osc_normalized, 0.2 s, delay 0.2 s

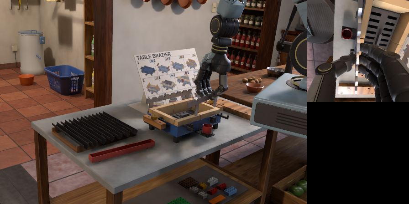R 449 -145 179, 10 -2 -99, 98 -14 11, 0, tips 0 -14 175, 30 9 178, 0 10 178, -30 10 178. Base. Camera -60 1109 599, 50 -80 -33, -84 -54 5

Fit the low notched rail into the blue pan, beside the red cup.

[0.000, -0.002, -0.040, -0.003, 0.004, -0.016, 1.00, 0.000, 0.000, 0.000, 0.000, 0.000, 0.000, 0.000, 0.000, 0.000, 0.000, 0.000, 0.000, 0.000, 0.000, 0.000]
